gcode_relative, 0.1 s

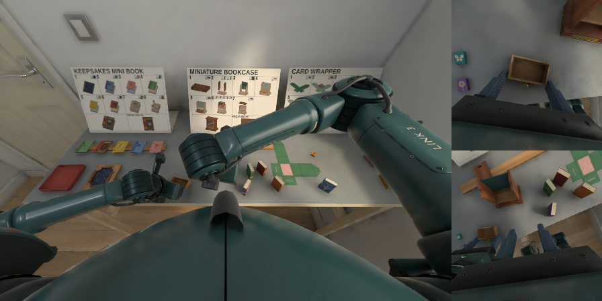R 334 19 158, 38 -9 -92, -21 -98 1, 44. L 362 188 19, 40 -11 -91, -29 -96 -1, 81. Base. Head 0 50. Camera 107 0 541, 65 0 -76, 0 -100 0

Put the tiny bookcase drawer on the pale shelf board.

T2 G91 G1 X0.0 Y0.0 Z0.0 A0.0 B0.0 C0.0 S70.6
